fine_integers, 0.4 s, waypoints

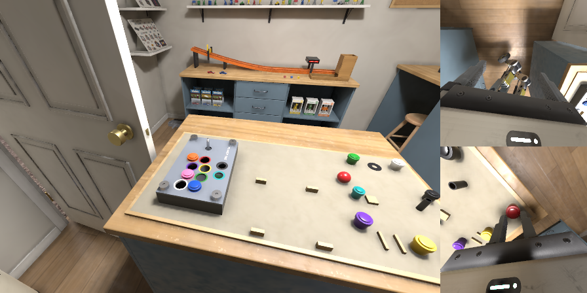R 103 -575 67, 0 0 -100, -89 -46 0, 29. L 250 359 194, 0 0 -100, 71 -70 0, 110. Base. Camera 122 -29 419, 76 -27 -59, -34 -94 0
10307,-57487,6651,26804,-16371,40,2925,24996,35944,19444,28962,12150,44,11000,0,0,0

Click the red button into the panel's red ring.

10444,-57665,4751,26719,-16474,90,2924,25027,35925,19445,29077,12010,19,11000,-1,0,-6
